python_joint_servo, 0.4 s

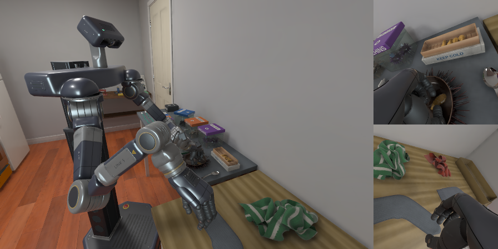R joints 58 52 -38 94 32 -96 10, 518 -432 170, -1 -1 -100, 96 -30 -1, 28, tips 15 26 124, 21 68 125, 4 69 125, -12 69 121, -28 71 110. L joints -3 45 -63 79 1 -112 114, 496 21 12, 13 -5 -99, -54 -84 -2, 9, tips 17 -30 106, 18 -64 108, 7 -44 74, -10 -40 66, -21 -39 60. Torso joints 565. Base. Camera 531 -767 559, -12 92 -37, 99 13 1
right.servo_j([1.017, 0.914, -0.662, 1.635, 0.554, -1.671, 0.175])
right.gripper.move(0.028)
right.move_thumb(0.015, 0.026, 0.124)
right.move_index(0.021, 0.068, 0.125)
right.move_middle(0.004, 0.069, 0.125)
right.move_ring(-0.012, 0.069, 0.121)
right.move_little(-0.028, 0.071, 0.110)
left.servo_j([-0.049, 0.779, -1.104, 1.382, 0.013, -1.962, 1.997])
left.gripper.move(0.009)
left.move_thumb(0.017, -0.030, 0.106)
left.move_index(0.018, -0.064, 0.108)
left.move_middle(0.007, -0.044, 0.074)
left.move_ring(-0.010, -0.040, 0.066)
left.move_little(-0.021, -0.039, 0.060)
torso.move(0.565)
base.move(0.000, 0.000, 0.000)

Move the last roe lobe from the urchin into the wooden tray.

right.servo_j([1.016, 0.915, -0.662, 1.633, 0.554, -1.670, 0.175])
right.move_thumb(0.015, 0.025, 0.124)
right.move_middle(0.003, 0.069, 0.126)
right.move_ring(-0.013, 0.070, 0.122)
left.servo_j([-0.051, 0.762, -1.108, 1.360, 0.002, -1.936, 2.007])
left.move_index(0.017, -0.064, 0.108)
